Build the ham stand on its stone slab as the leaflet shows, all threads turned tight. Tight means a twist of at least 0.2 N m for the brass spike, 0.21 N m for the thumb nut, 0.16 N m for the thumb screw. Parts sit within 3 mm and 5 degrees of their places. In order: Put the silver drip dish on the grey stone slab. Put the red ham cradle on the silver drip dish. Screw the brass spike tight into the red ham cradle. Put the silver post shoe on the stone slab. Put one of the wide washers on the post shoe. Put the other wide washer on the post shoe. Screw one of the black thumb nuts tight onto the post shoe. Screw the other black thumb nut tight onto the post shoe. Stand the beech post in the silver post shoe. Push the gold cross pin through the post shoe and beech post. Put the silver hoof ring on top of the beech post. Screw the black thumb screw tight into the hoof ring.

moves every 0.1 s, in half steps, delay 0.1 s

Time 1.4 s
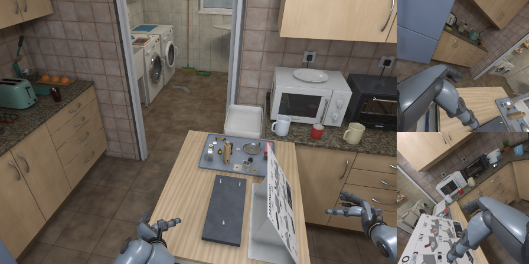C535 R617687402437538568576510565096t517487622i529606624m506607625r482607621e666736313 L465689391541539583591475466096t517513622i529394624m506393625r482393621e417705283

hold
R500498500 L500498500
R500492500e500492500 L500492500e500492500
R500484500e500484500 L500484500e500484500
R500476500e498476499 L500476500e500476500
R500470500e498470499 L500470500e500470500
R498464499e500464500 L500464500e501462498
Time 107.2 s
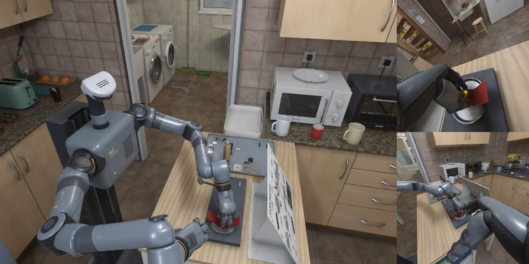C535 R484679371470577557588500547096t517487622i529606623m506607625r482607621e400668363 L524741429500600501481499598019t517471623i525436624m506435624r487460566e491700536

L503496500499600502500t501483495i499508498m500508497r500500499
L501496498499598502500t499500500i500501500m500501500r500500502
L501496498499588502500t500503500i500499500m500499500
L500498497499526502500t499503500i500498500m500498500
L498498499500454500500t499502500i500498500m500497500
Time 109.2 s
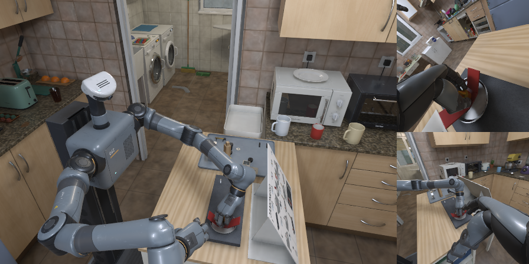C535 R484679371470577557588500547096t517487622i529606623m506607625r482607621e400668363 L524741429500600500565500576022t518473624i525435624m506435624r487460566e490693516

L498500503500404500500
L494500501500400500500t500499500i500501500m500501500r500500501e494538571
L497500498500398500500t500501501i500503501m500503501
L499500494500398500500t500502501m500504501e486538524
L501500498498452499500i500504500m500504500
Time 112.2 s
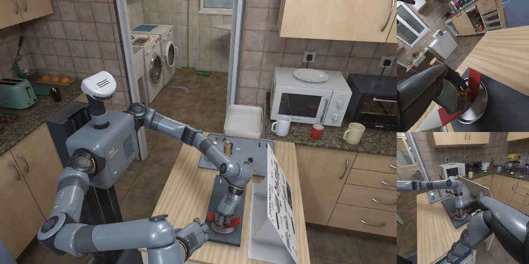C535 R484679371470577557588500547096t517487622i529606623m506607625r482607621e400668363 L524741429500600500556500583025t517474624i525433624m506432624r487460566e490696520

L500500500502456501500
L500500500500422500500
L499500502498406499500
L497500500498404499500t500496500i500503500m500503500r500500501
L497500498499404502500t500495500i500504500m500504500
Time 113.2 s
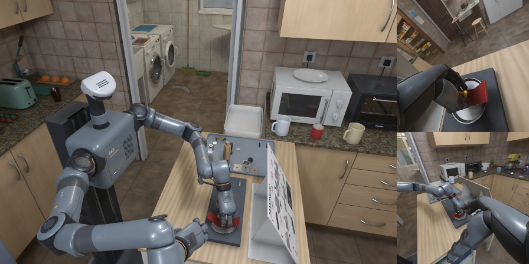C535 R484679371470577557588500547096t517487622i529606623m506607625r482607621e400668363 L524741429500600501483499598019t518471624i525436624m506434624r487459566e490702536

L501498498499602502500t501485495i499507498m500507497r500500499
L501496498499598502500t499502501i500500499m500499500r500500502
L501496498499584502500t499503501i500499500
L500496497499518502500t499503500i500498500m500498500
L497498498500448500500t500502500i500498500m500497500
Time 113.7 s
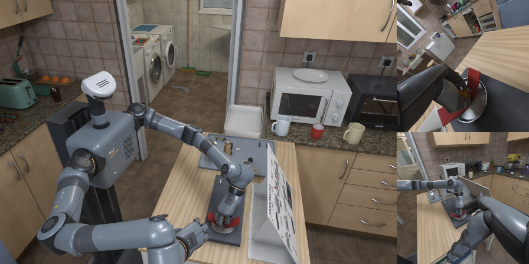C535 R484679371470577557588500547096t517487622i529606623m506607625r482607621e400668363 L524741429500600500565500576020t518471624i525435624m506434624r487460565e490693516

L498500503500412500500t500500499m500498500
L498500503500402500500i500499500
L497500500500400500500t499499500i500501501m500503501r500500501e490544564
L496500495498396499500t499500500i500497501m500504501
L499500494497408500500m500504500
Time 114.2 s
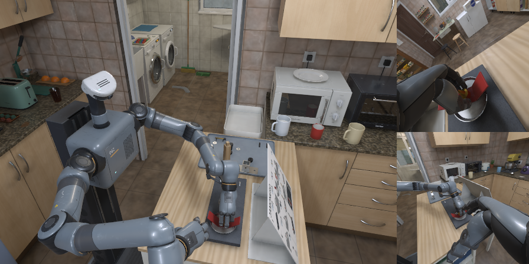C535 R484679372470577556588500547096t517487622i529606623m506607625r482607621e400668363 L524741430500600501499499600025t518473623i525433624m506432624r487459566e491701534

L500500497497482500500t500496499i500502499m500501499
L500500503500560500500t501484496i499509498m500505497r500500498
L502500504500598500500t503473491i499515496m500511495r500500497
L504498501500606500500t503469488i499515496m500514494
L502496497500602500500t500487496i500505499m500507498r500501500
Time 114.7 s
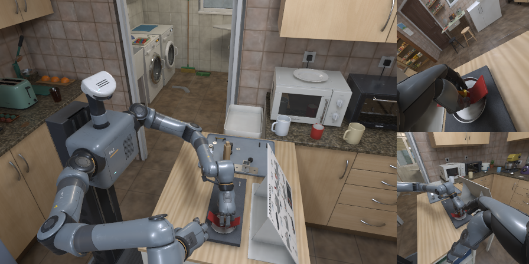C535 R484679372470577557588500547096t517487622i529606623m506607625r482607621e400668363 L524741429500600501502499600017t518469623i525436624m506435624r487459565e491701534

L501496498500596500500t499503500i500498500m500499500r500500502
L501496498499582502500t499503500i500497500
L500498497499516502500t499503500i500497500m500498500
L497498498500448500500
L498498503500410500500i500499500
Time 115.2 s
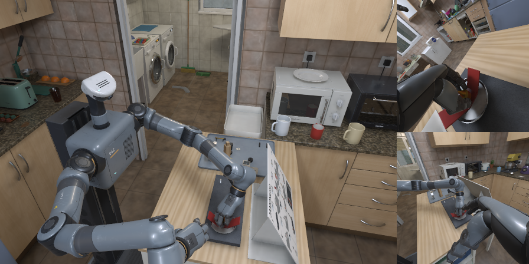C535 R484679371470577557588500547096t517487622i529606623m506607625r482607621e400668363 L524741429500600500563500577023t518474623i525434624m506434624r487459566e490694516

L496500502499400502500i500501500e496546583
L496500499499396502500t499500501i500502501m500504501r500500501e485554560
L498500496500394500500i500503501
L501498496498412499500t499499500i500499500m500500499
L500500500498490499500t501490498i500502499m500503498r500500498
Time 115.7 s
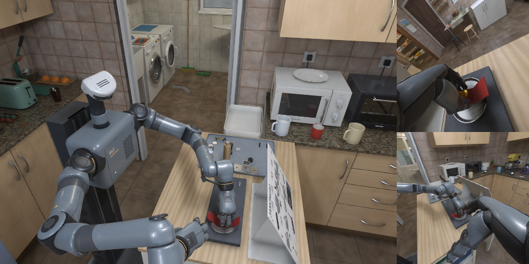C535 R484679371470577557588500547096t517487622i529606623m506607625r482607621e400668363 L524741429500600501477499597023t517474624i525434625m506435625r487459567e489706535

L500502503500566500500t502480494i500506497m500507496r500500497
L503500502500600500500t503472490i499512496m500512495r500500497
L503498500500606500500t502474489i499512496m500513494r500500498
L503498500500604500500t500489497i500505499m500506498r500500499
L502496497500598500500t499502500i500499500m500499500r500500502
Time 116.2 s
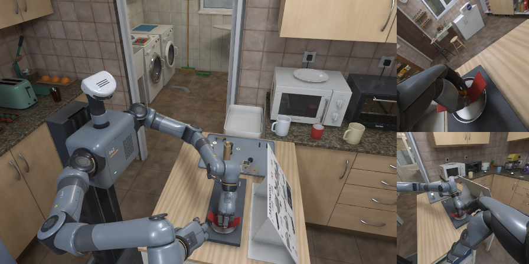C535 R484679372470577556588500547096t517487622i529606623m506607625r482607621e400668363 L524741430500600501523499597016t519468623i525436623m506435624r487459564e490701530

L501496498499576502500t499503500i500498500r500500502
L500498497499510502500t499503500i500498500m500498500
L500498497500444500500t499502500i500498500m500497500
L499500502500410500500m500498500
L496500502500398500500
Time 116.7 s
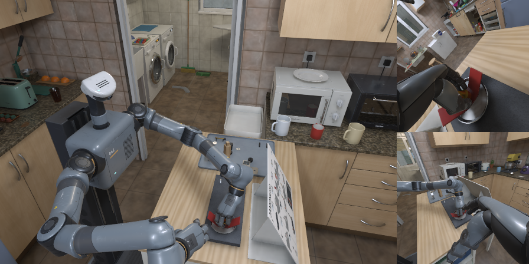C535 R484679371470577557588500547096t517487622i529606623m506607625r482607621e400668363 L524741429500600501550499587024t519474623i525434624m506433624r487459565e490697521

L496500499500394500500t498500500i500502501m500503501r500500501
L496500495497396500500i500497501
L498500496497418500500t499501501m500504501
L498500499500492500500t500496500i500502500m500501500
L502500501500562500500t502483496i499510498m500507497r500500498
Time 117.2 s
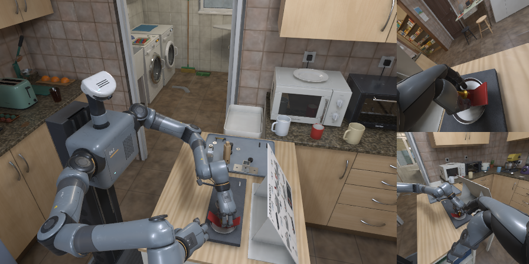C535 R484679371470577557588500547096t517487622i529606623m506607625r482607621e400668363 L524741429500600500463500593025t517474623i526431625m506435625r487459566e489705536

L503500502500594500500t503471490i499516496m500512494r500500497
L502498501500602500500t503469487i499515495m500515493
L500498500500594500500t501485495i499507498m500507497r500500499
L500496497499576502500t499502500i500499500m500500501r500500502
L498496499499550502500t499503500i500498500m500499500
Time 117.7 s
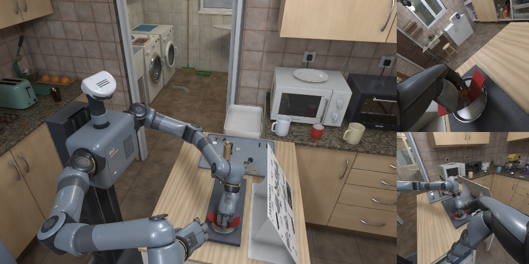C535 R484679371470577557588500547096t517487622i529606623m506607625r482607621e400668363 L524741429501600501536499593016t518469623i525436624m506436624r487459563e491698527

Lt499503500i500497500m500498500
L498498499502506501500t500502500i500497500m500497500
Lt500502500
L498498499500500500500m500498500
hold
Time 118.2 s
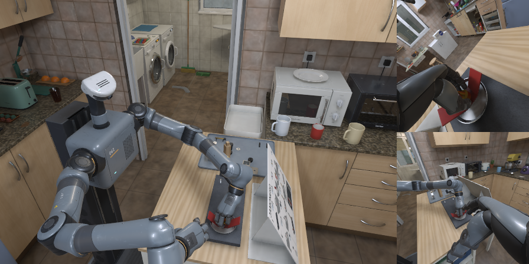C535 R484679371470577557588500547096t517487622i529606623m506607625r482607621e400668363 L524741429500600500556500583025t518474623i525432624m506433625r487459565e490695519

L499500502m500499500
Lm500499500
hold
L500500500500478500500i500499500r500500501
L503502500500440500500t499501500
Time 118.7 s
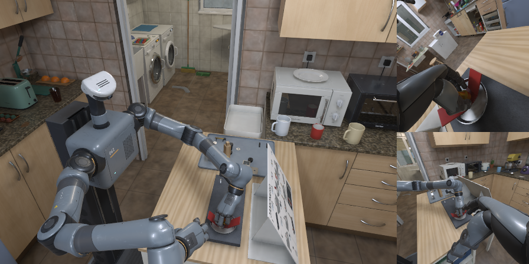C535 R484679371470577557588500547096t517487622i529606623m506607625r482607621e400668363 L524741429500600500556500583027t518475623i525432624m506431625r487459565e490695520

L502502501500414500500
L499500502500404500500
L497498500500404500500t500496500i500503500m500505500
L497500498500404500500
L498500496498446499500i500503500m500505500
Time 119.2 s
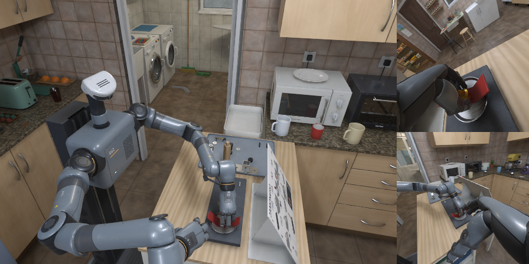C535 R484679372470577557588500547096t517487622i529606623m506607625r482607621e400668363 L524741429500600501486499599026t517475623i525432624m506432625r487459566e491701535

L500500497498526499500t500497500i500498500m500503500
L500502503500582500500t501493499i500502500m500503499
L500500503499598502500t502482494i499508498m500508496r500500497
L500498500499600502500t502481494i499510498m500509496r500500498
L498498499500600500500t500494498i500502499m500504499r500500499
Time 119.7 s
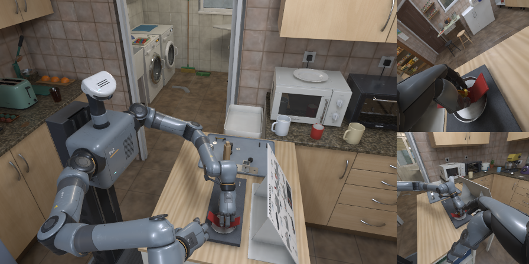C535 R484679372470577557588500547096t517487622i529606623m506607625r482607621e400668363 L524742429500600501509499600018t518469623i525435624m506436624r487459566e491699533

L498496499500598500500t499503501i500498500m500499501r500500502
L498496499500560500500t499504501i500496500m500498501
L497498500500486500500t500504500i500496500m500498500
L499500502501428498500m500497500
L499500504501404498500i500501500
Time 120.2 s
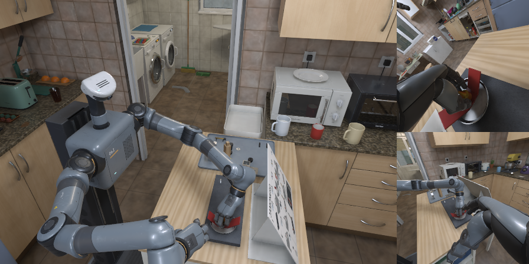C535 R484679371470577557588500547096t517487622i529606623m506607625r482607621e400668363 L524741429500600500560500580025t518475624i525432624m506435625r487459566e490694518

L499500502500400500500t499499500i500499501m500501500e497536581
L497502498498400499500t499496501i500503501m500505500e488546555
L498500496498398499500t499496500i500504500
L500498497498430499500t500496500i499506500m500500499
L500500500498506499500t501491498i500504499m500505498
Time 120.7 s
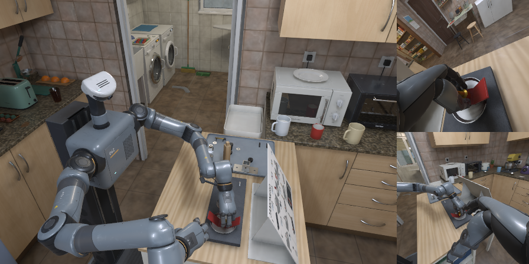C535 R484679371470577557588500547096t517487622i529606623m506607625r482607621e400668363 L524741429500600501472499596022t516473624i525433625m506436625r487459566e490704536

L499500502500572500500t503481494i499507498m500510496r500500497
L503500502500598500500t503480493i499507497m500511496
L503498500500602500500t501482494i499509497m500511496
L500498500500600500500t499493498i500504499m500504498r500500501
L500498500500598500500t498501500i500500501m500499500r500500502
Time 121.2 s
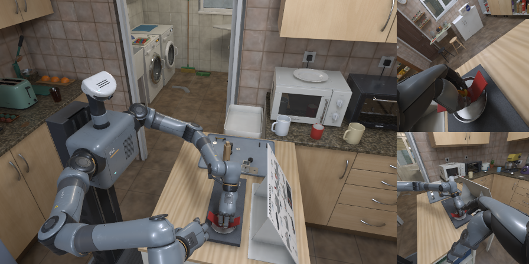C535 R484679372470577557588500547096t517487622i529606623m506607625r482607621e400668363 L524742429500600501524499597017t519469623i525436624m506437624r487459563e491699530

L500496500500572500500t499502500i500499500m500498500
L498498499500502500500t499502500i500498500m500497500
L497500500502438501500t499502500i500497500m500497500
L499500504500406500500t499502500i500497500m500496500
L498500503500398500500i500498500e498538584
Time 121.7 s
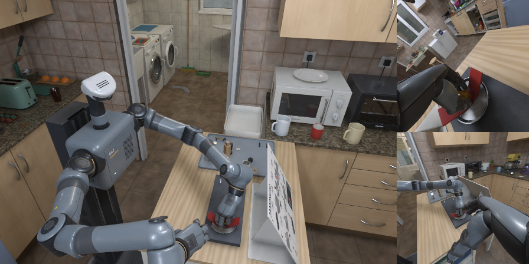C535 R484679371470577557588500547096t517487622i529606623m506607625r482607621e400668363 L524741429500600501549499587024t517474624i525433625m506434625r487459565e491696522

L497500498500396500500t500499500i500503500m500502500r500500501e486548559
L498500496500394500500t501490498i500505499m500505499
L501500496498426499500t500495500i500503500m500503500
L501500498498506499500t500498500
L499502502500574500500t501485495i499507498m500506497r500500498
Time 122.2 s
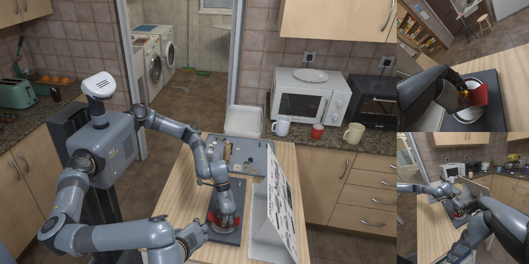C535 R484679371470577557588500547096t517487622i529606623m506607625r482607621e400668363 L524741429500600501463499593021t517472623i525435624m506435624r487459566e489706536

L503500502500602500500t503473490i499513496m500513495r500500497
L503498500500608500500m500512495r500500498
L503496500498602499500t500492498i500504499m500504499r500500501
L503496500497596500500t499503501i500498501m500498501r500500502
L501496498499564502500t499503500i500497500r500500502
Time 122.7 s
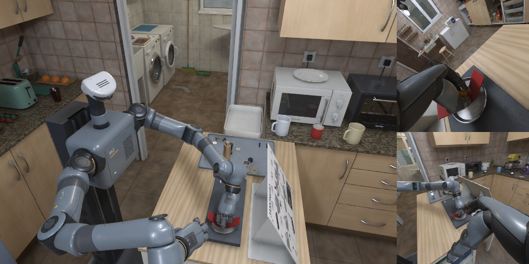C535 R484679371470577557588500547096t517487622i529606623m506607625r482607621e400668363 L524742429500600501544499590017t518469623i525437624m506436624r487459564e491698524

L500498497500494500500t499504500i500497500m500497500
L498500499501434498500i500497500m500497500
L498500503500406500500
L498500503499398502500t499499500i500501500m500501500e492548578
L498500499500396500500t499495500i500505500m500505500e482552553
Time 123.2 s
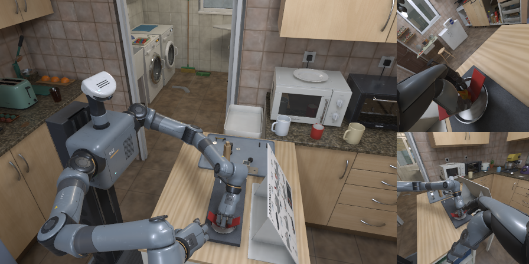C535 R484679371470577557588500547096t517487622i529606623m506607625r482607621e400668363 L524741429500600501529499596026t518474623i525432625m506432625r487459566e491699528

L499500494500394500500
L501500496498432499500i500499500m500499500
L500500500498516499500t501490497i500504498m500504498
L500500503500580500500t503478493i499510497m500510496r500500497
L502500501500604500500t504469487i499516494m500515493
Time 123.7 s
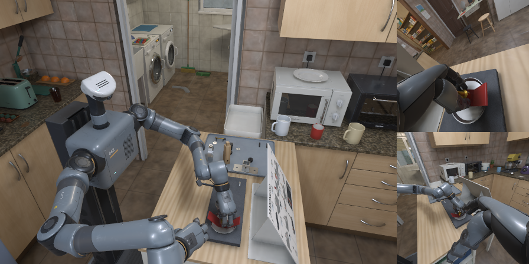C535 R484679371470577557588500547096t517487622i529606623m506607625r482607621e400668363 L524741429500600501472499596020t516471623i525435624m506434624r487459566e488707535

L501498498500604500500t502477491i499512496m500511495r500500498
L501496498499588502500t500493498i500503499m500503499r500500501
L501496498499566502500t500502500i500499500m500498500r500500503
L498496499499538502500t500502500i500498500m500497500r500500502
Lt499502500i500497500m500497500
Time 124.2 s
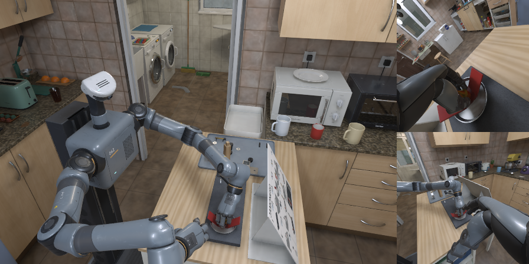C535 R484679371470577557588500547096t517487622i529606623m506607625r482607621e400668363 L524742429500600500551500586019t518471623i525436624m506435624r487459565e490698521

Lt499501500
Lt499501500
Lm500499500
hold
L500500500500478500500
L500500500501440498500
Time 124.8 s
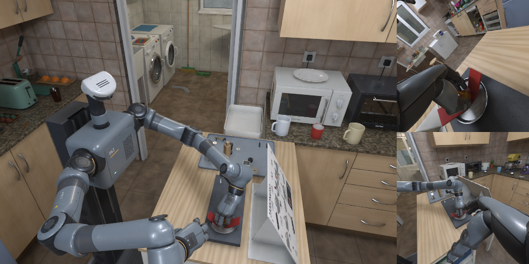C535 R484679371470577557588500547096t517487622i529606623m506607625r482607621e400668363 L524741429500600500556500583025t517474623i525433624m506432624r487459566e490697519

L500500500501414498500
L497500500500406500500
L498500499499404502500t500501501i500503501m500504501r500500501
L500500497499402502500
L500500497498448499500t500501500i500504500m500504500
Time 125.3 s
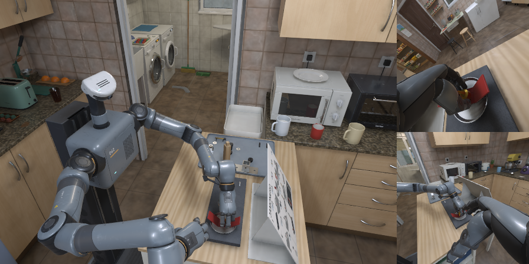C535 R484679372470577557588500547096t517487622i529606623m506607625r482607621e400668363 L524741429500600501485499599025t517474623i525433624m506432624r487459566e490704535

L498502499498528499500t501495499i500502499m500501499
L500502503500586500500t501482496i499507498m500506498r500500498
L502498504500604500500t503472491i499512496m500512495r500500497
L502498501499606502500t502479493i499510497m500510496r500500498
L501496498499600502500t500496499i500503499m500502499r500500501
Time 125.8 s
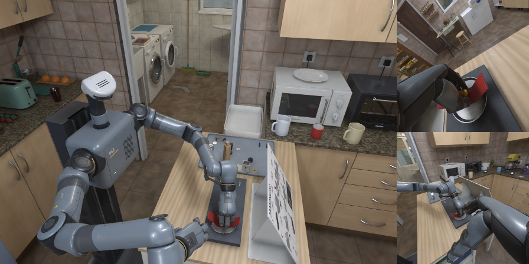C535 R484679372470577557588500547096t517487622i529606623m506607625r482607621e400668363 L524742429501600501512499599017t518469623i525436624m506436624r487459565e491701532

L501496498500592500500t499504500i500499500m500499500r500500502
L498496499500554500500t499505500i500498500m500498500r500500502
L498496499500484500500t499504500i500498500m500497500
L499498502500430500500
L499500504499406502500t500501500
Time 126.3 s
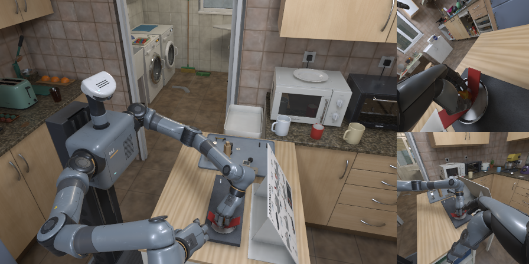C535 R484679371470577557588500547096t517487622i529606623m506607625r482607621e400668363 L524741428501600500559499581024t517475623i525434624m506434624r487459566e490695518

L497500500499398502500t500498500m500500501e490552574
L497500498500394500500t500495500m500504500
L499500494500392500500m500505500e481546528
L500498497497440500500t500496500
L498500499499526502500t501489497i500506499m500504498r500500499
